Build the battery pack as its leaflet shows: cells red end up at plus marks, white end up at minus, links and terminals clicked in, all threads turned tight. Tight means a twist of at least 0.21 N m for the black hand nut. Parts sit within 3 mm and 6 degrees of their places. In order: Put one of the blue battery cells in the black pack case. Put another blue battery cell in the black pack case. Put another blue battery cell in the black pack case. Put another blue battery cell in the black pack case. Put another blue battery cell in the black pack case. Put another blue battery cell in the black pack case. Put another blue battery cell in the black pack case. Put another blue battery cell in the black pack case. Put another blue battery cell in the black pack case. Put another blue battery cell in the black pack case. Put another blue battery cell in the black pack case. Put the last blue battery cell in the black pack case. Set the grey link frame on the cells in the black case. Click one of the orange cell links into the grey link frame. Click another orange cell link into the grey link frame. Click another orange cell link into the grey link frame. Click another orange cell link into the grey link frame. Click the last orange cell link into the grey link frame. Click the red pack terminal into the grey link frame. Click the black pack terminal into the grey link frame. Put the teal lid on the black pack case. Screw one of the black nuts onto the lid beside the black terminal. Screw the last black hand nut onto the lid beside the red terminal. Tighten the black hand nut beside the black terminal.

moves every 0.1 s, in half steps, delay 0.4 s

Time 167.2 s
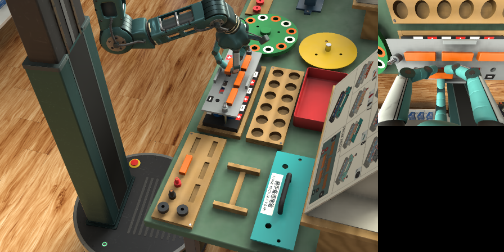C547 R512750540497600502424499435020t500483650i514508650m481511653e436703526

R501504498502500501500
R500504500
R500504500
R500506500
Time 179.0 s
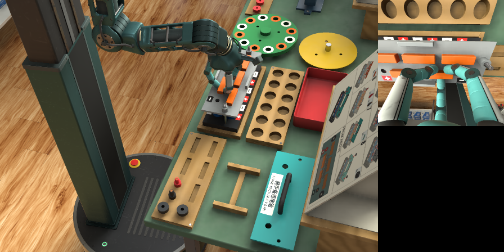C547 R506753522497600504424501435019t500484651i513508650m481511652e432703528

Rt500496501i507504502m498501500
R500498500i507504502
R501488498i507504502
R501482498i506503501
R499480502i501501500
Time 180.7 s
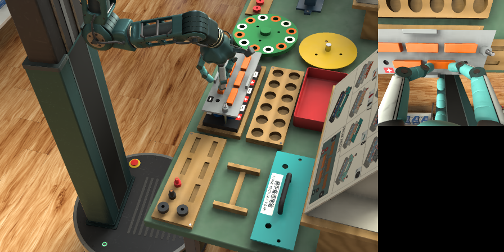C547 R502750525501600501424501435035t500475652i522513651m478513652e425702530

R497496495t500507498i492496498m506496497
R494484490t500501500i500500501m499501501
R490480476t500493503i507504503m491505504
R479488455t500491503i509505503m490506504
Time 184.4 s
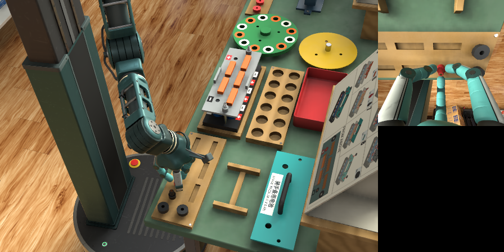C547 R470768451500600500424500435020t500482652i516509652m484509652e443700503

Rt500504500i496498500m504498500
Rt500501500i499500500m501500500
Rt500506496i492495495m508495495
Rt500512493i485491490m515491490
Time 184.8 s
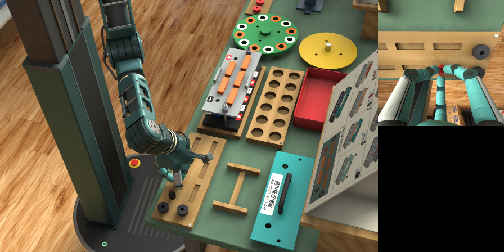C547 R470768451500600500424500435011t500487652i513507652m487507652e443700503

Rt500516491i480489487m519489487
R500496500t500514492
R500480500
R501464504
R507460519
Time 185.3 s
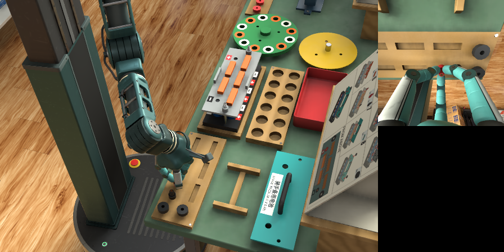C547 R470768451500600500424500435007t500489652i511506652m489506652e443700503

R516464538
R528468564
R537468583
R541470592
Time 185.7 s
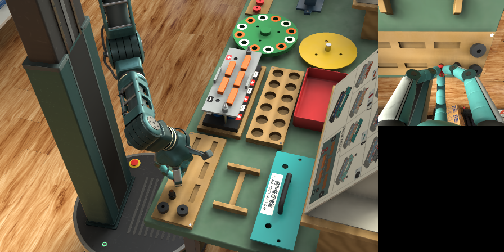C547 R471764451500600500424500435006t500490651i511506652m489506652e443700504

R540470594
R540470594
R541470592
R541470592
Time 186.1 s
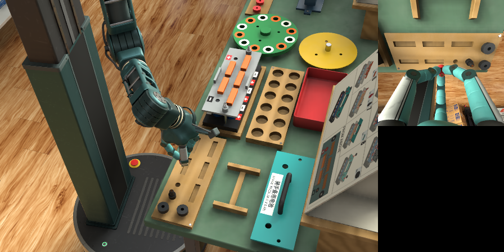C547 R476756463499600500424499435006t500490651i511506652m489506652e442703515

R540472594
R542474595
R542476595
R542482595
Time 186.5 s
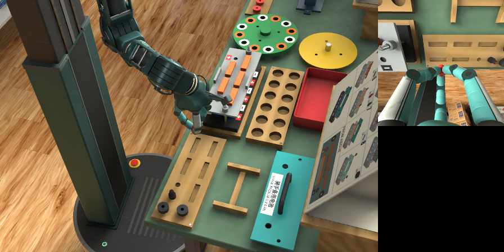C547 R485749484499600499424499435006t500490651i511506652m489506652e437703528

R544488595
R543494597i481490487m519490487
R543498597
R545504598
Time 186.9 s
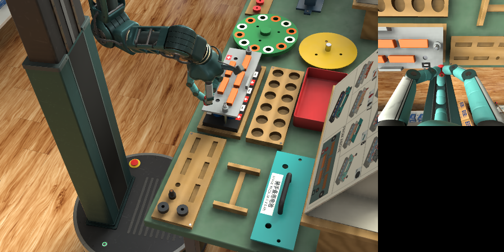C547 R494743505499600499424499435006t500490651i511506652m489506652e430703532

R545506598
R546506596
R543508593
R536508579
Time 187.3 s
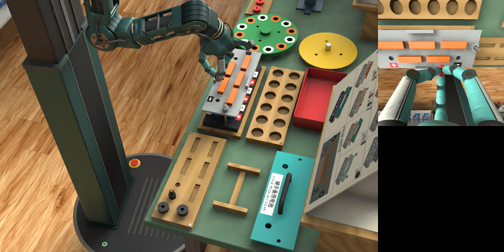C547 R503742526499600499424499435006t500490651i511506652m489506652e428703528

R529510560
R518520534
R507528512t500512493i480490487m520490487
R501520502
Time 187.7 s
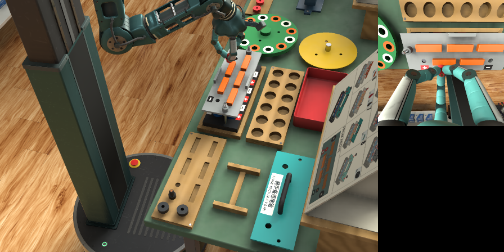C547 R512743547499600499424499435006t500490651i511506652m489506652e436703526

Ri480490487m520490487
Ri480490487m520490487
Ri480490487m520490487
R502500499i480490487m520490487
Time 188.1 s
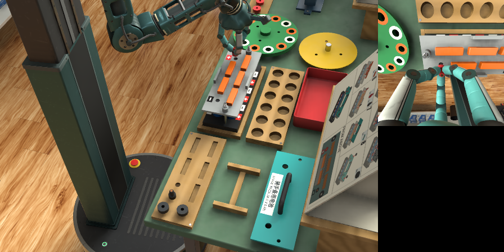C547 R516747555499600500424499435006t500490651i511506652m489506652e441703527

R508502500497500503500i480490487m520490487
R512502501495500509500i480490487m520490487
R510502501i480490487m520490487
R504502499i480490487m520490487
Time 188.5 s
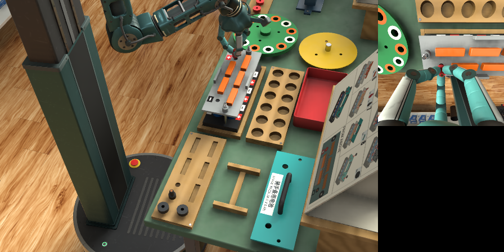C547 R516748555499600500424500435006t500490651i511506652m489506652e440703527

R500506500i480490487m520490487
R498506499i480490487m520490487
R498506499t500512494i480490487m520490487
R500506500i480490487m520490487
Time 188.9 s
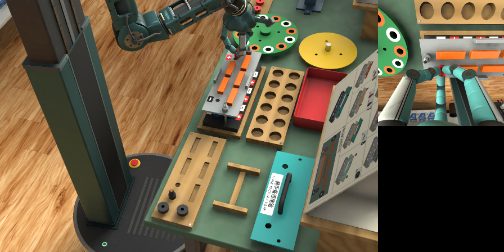C547 R518748555495600498424495435006t500490651i511506652m489506652e445703528

R500506500i480490487m520490487
Ri480490487m520490487
Ri480490487m520490487
Ri480490487m520490487
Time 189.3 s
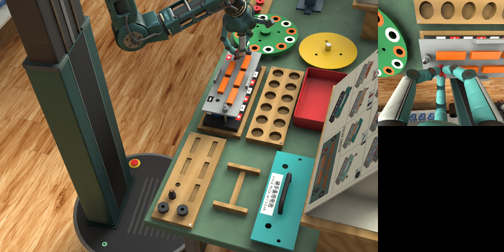C547 R518749555496600498424495435006t500490651i511506652m489506652e444703528

Ri480490487m520490487
R498508499i480490487m520490487
R500508500i480490487m520491487
R500504500i480491487m520491487
R501504498i480491487m520491487
Ri480491487m520491487
R498500499i480491487m520491487
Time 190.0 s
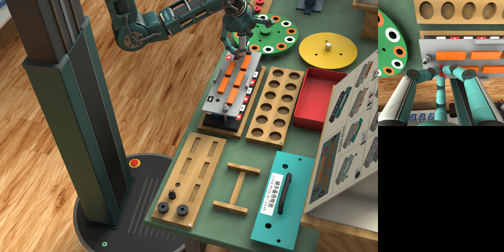C547 R518749555496600498424495435007t500490651i511506652m489506652e444703528

R496502499i480491487m520491487
R499500502i480491487m520491487
R501498502i480491487m520491487
R501502502i480491487m520491487
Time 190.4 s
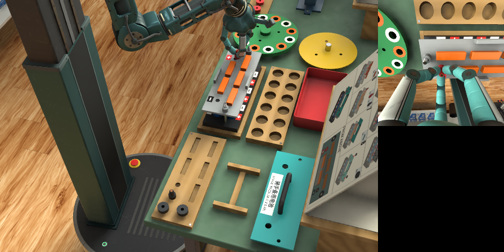C547 R518749555496600498424495435007t500490651i511506652m489506652e445703528

R502504501i480491487m521491487
R500506500i480491487m521491487
R500508500i480491487m521491487
Ri480491487m521491487
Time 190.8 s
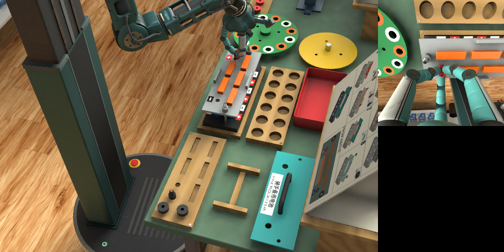C547 R518749556495600498424495435007t500490651i511506652m489506652e444703528

R502506499i480491487m521491487
R504504499i480491487m521491487
Ri480491487m521491487
R503502497i480491487m521491487
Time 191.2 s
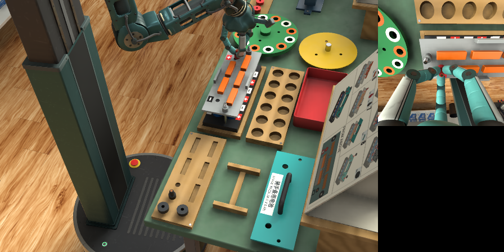C547 R518749556496600498424495435007t500490651i511506652m489506652e445703528

R502500494i479491487m521491487
Ri479491487m521491487
R499498498i479491487m521491487
Ri479491487m521491487
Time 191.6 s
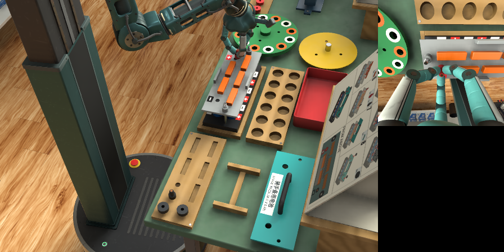C547 R518749556495600498424495435007t500490651i511506652m489506652e445703528

R498502499i479491486m521491486
R498506499i479491486m521491486
R500508500i479491486m521491486
R500510500i479491487m521491487
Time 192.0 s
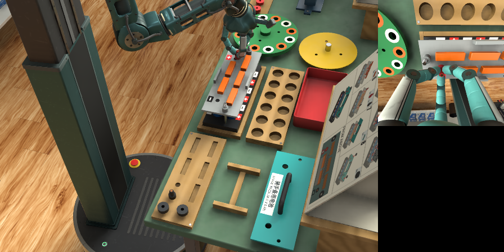C547 R518749555495600498424495435007t500490651i511506652m489506652e445703528

R498508501i479491487m521491487
R498506501i479491487m521491487
R496504501i479491487m521491486
Ri479491487m521491486
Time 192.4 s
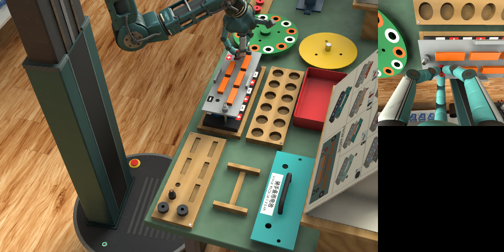C547 R518749555496600498424496435007t500490651i511506652m489506652e445703528

R495502503i479491487m521491486
R493502504i479491487m521491487
Ri479491486m521491486
R499500502i479491486m521491486
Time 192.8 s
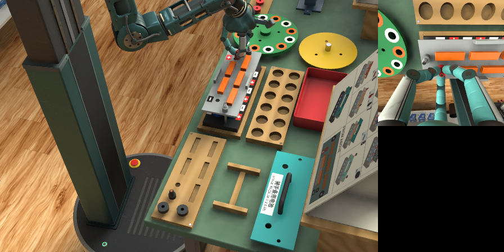C547 R518749555496600498424495435007t500490651i511506652m489506652e444703528

R503500503i479491486m521491486
R504502501i479491486m521491486
R502506501i479491486m521491486
R500508500t500511494i479491486m521491486
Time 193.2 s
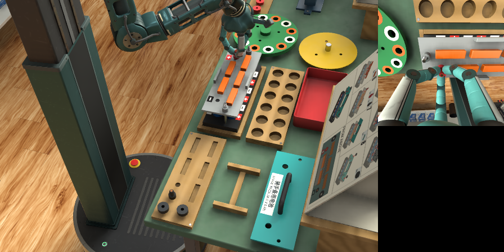C547 R517749556496600498424495435007t500490651i511506652m489506652e444703528

R501506498i479491487m521491486
Ri479491487m521491486
R504502499i479491486m521491486
R504504501i479491487m521491486
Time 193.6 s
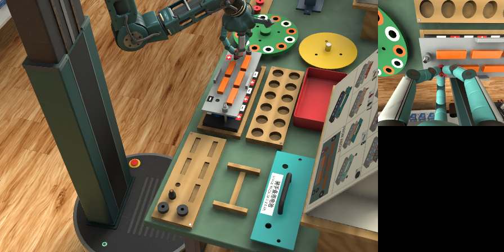C547 R517749556496600498424495435007t500490651i511506652m489506652e444703528

R504502501i479491486m521491486
R504500499i479491487m521491486
R504502501i479491486m521491486
R502500501i479491486m521491486
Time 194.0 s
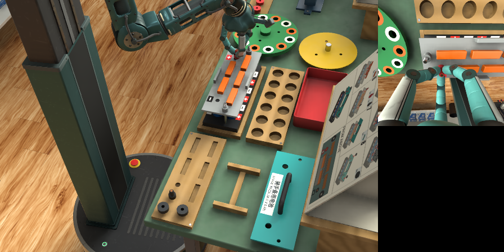C547 R518749556495600498424495435007t500490651i511506652m489506652e444703528

R502498501i479491487m521492486
R502502499i479491486m521492486
R502504501i479491486m521492486
R500506500i479491486m521492486
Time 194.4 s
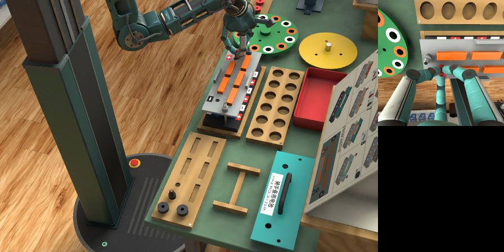C547 R518749556495600498424495435007t500490651i511506652m489506652e445703528

R498508499i479491486m521492486
Ri479492486m522492486
R499504498i479492486m522492486
Ri479492487m521492486
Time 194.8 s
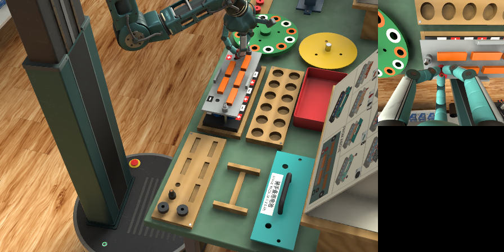C547 R518749556496600498424495435007t500490651i511506652m489506651e445703528

R501504496i479491486m522492486
R499502496i479492486m522492486
R497500495i479492486m522492486
Ri479492486m522492486
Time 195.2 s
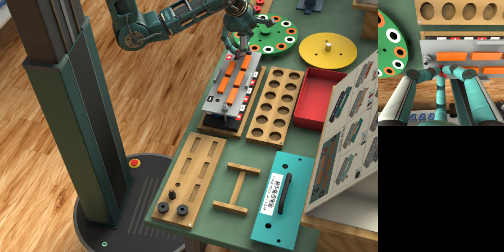C547 R518749556496600498424495435007t500490651i511506651m489506651e445703528

R499498498i479492486m522492486
R497500497i479492486m522492486
R498502499i479492486m522492486
R500506500i479492486m522492486
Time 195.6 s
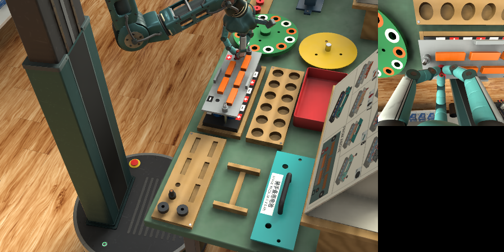C547 R518749555495600498424495435007t500490651i511506651m489506651e445703528

R500508500i479492486m522492486
Ri479492487m522492486
R500510500i479492487m522492486
R500508500i479492487m522492486
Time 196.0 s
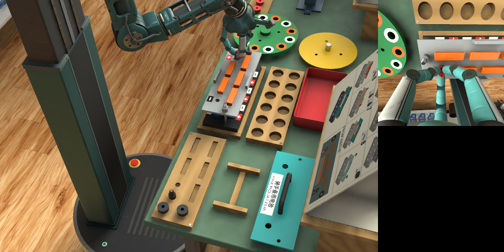C547 R518749555496600498424495435007t500490651i511506651m489506651e444703528

Ri479492487m522492486
Ri479492487m522492486
R500506500i479492487m522492486
R498504501i479492487m522492486
Ri479492487m522492486
R499504502i479492487m522492486
Ri479492487m522492486
R500506500i479492487m522492486
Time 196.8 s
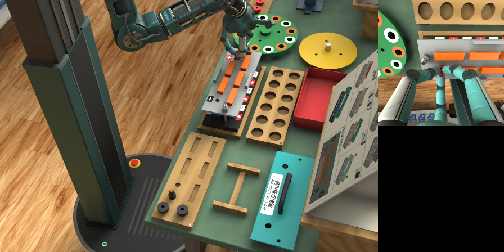C547 R518749555496600498424495435007t500490651i511506651m489506651e444703528

R500508500i479492487m522492486
R498508501i479492487m522492486
R497504503i479492487m522492486
R499504502i479492487m522492486
R500506500i479492487m522492486
